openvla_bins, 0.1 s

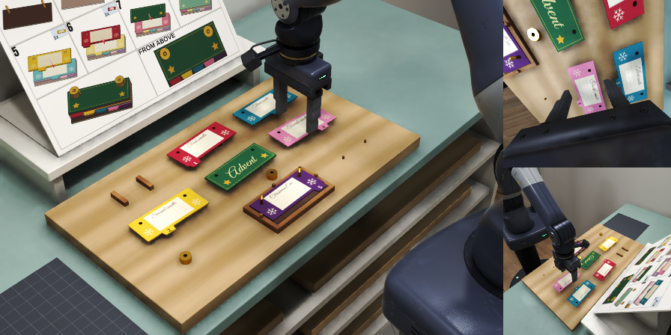R 77 -89 1320, 2 76 65, -67 -47 57, 64. Camera 843, -2 -77 -64

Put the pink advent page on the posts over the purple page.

128 131 131 128 128 128 148
